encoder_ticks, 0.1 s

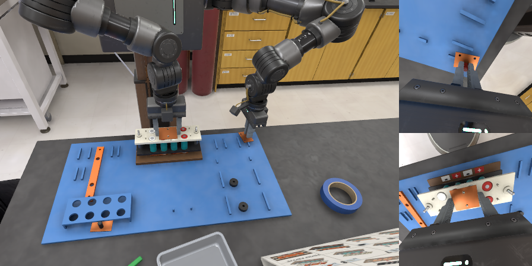R joints 103 -8 -114 105 -61 7 22, 408 28 105, 0 0 -100, 1 100 0, 57. L joints 94 48 -123 128 -64 -15 -97, 376 320 36, 0 0 -100, -99 -13 0, 10. Torso joints 838. Base. Camera 1005 12 662, -71 14 -69, 15 99 5
3224,1962,748,3239,1349,2124,2297,57,3118,2597,649,3505,1316,1872,945,10,838,0,0,2048

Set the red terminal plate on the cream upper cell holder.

3222,1960,747,3239,1349,2123,2298,68,3119,2597,649,3505,1316,1872,945,0,838,0,0,2048
